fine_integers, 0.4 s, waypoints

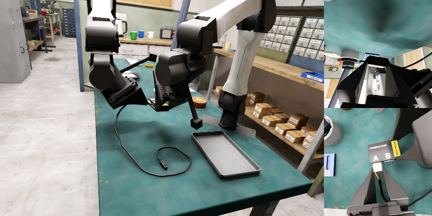R 253 44 94, -43 33 -84, 58 81 2, 22. L 251 114 90, -36 -61 -70, 81 -58 9, 44. Camera 759 334 346, -83 -37 -42, -45 89 11
25324,4409,9435,-7789,-24659,-2587,2179,25147,11374,9037,23021,11268,-8941,4410

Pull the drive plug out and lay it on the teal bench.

29075,2856,8227,-6484,-26318,-1636,1185,18787,15270,8699,23727,13742,-11639,3423
